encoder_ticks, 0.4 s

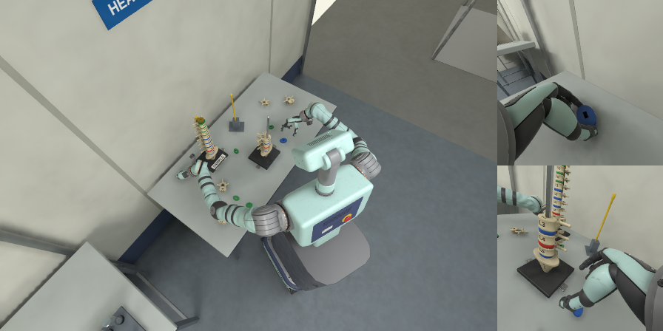R joints 39 42 -10 101 104 -90 32, 523 -168 853, -25 42 -87, 82 56 4, 41, tips 13 3 105, 12 76 105, 6 36 62. L joints 46 36 -19 56 18 -81 151, 664 470 712, 57 7 -82, 12 -99 0, 26, tips 14 -12 104, 13 -64 105, 5 -37 59. Torso joints 179. Base. Camera -125 395 2056, 42 -19 -89, -48 -88 -4
2486,2522,1929,3192,3226,1026,2414,41,13,3,105,12,76,105,6,36,62,2577,2456,1828,2684,2252,1124,3763,26,14,-12,104,13,-64,105,5,-37,59,179,0,0,2048

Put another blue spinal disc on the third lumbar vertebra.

2485,2523,1929,3196,3227,1026,2416,41,13,3,105,12,76,105,6,36,61,2509,2510,1857,2859,2330,1069,3730,11,13,-22,103,14,-54,104,5,-37,55,178,0,0,2048
